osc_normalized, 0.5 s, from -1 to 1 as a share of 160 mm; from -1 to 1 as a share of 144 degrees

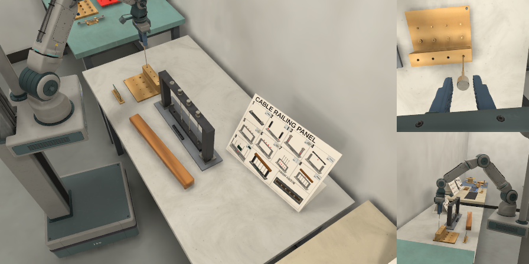R 516 346 231, 0 1 -100, -23 97 1, 30. Base. Camera 350 -1079 1220, 19 60 -77, 95 -31 0

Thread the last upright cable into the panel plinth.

[0.000, -0.004, -0.002, 0.001, 0.003, 0.000, 0.94, 0.000, 0.000, 0.000]
